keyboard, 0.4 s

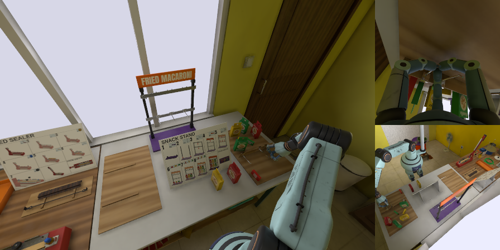R 576 767 581, -14 92 38, -93 0 -36, 5, tips 0 -11 133, 9 5 133, -9 5 133. Base. Camera 1578, 0 66 75, 100 0 0

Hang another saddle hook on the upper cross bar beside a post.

> i2 j1 x5 thumb 0 5 -5 index -8 -4 -6 middle 5 -4 -7
